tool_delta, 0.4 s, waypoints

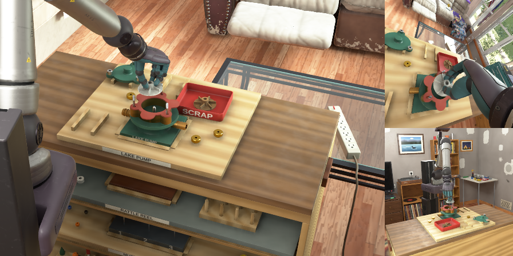R -82 941 1469, 2 100 3, 71 -3 70, 14, tips 15 30 124, 24 60 125, 6 59 124, -10 43 56, -22 42 50. Camera 1107, 2 60 80, 100 -3 0

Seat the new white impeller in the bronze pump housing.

R488502539500500504487t501511497i499495498m500496499r500500500l501500500
